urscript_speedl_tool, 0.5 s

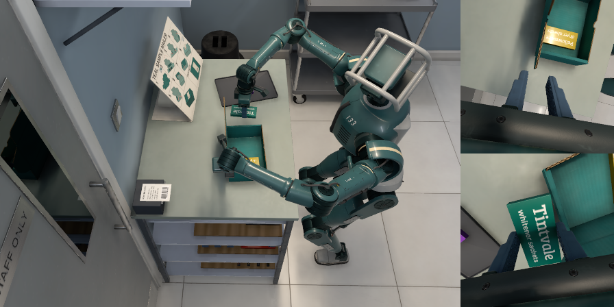R 46 1305 1154, 0 100 0, -13 0 -99, 54. L -21 1209 794, -2 89 45, 100 -1 5, 28. Base. Camera 1438, -1 82 58, 100 1 0

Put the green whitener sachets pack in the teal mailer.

speedl(in_tool([0.034, 0.209, 0.032, 0.00, -0.01, -0.34]), a=5) # right
rq_move(147) # right
speedl(in_tool([0.000, 0.000, 0.000, 0.00, 0.00, 0.00]), a=5) # left
rq_move(190) # left
set_base([0.000, 0.000, 0.000])
